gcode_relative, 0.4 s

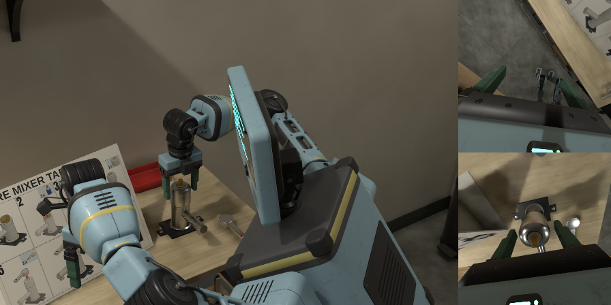R 491 -201 128, 0 0 -100, -60 -80 1, 76. L 484 286 257, 0 0 -100, 0 -100 0, 110. Base. Camera -88 1168 1157, 26 -81 -52, -94 -33 4

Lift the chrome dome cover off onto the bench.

T1 G91 G1 X0.0 Y0.0 Z-8.3
